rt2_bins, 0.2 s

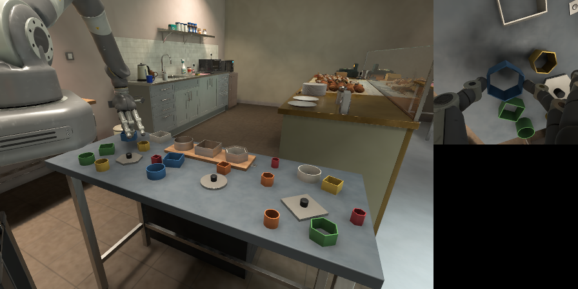R 399 505 926, 0 -7 -100, -4 -100 7, 65, tips 0 -46 176, 30 117 163, 0 42 178, -30 117 164. Base. Camera 77 -549 1271, 59 71 -38, 77 -64 0

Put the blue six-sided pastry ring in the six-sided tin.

0 140 110 152 128 128 128 171 128 128 128 128 126 129 128 128 128 128 128 128 128 128 128
